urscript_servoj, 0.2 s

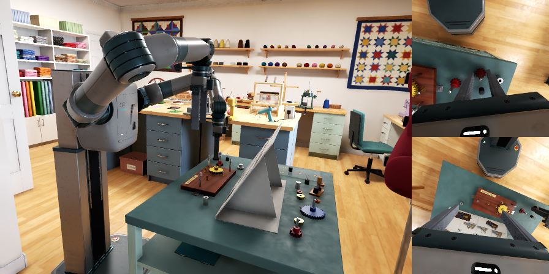R joints 121 39 -92 112 -61 96 -105, 495 -167 267, 0 0 -100, 0 100 0, 128. L joints 115 40 -126 120 -82 65 -101, 518 211 25, 0 0 -100, -11 99 0, 38. Torso joints 619. Base. Camera 677 -1084 442, -16 96 -24, 98 18 4
servoj([2.1050, 0.6744, -1.6089, 1.9633, -1.0728, 1.6818, -1.8326]) # right
rq_move(0) # right
servoj([2.0152, 0.6907, -2.1954, 2.0979, -1.4247, 1.1274, -1.7655]) # left
rq_move(180) # left
set_torso([0.619])
set_base([0.000, 0.000, 0.0000])

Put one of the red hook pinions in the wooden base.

servoj([2.0154, 0.6944, -2.1954, 2.1007, -1.4279, 1.1245, -1.7647]) # left
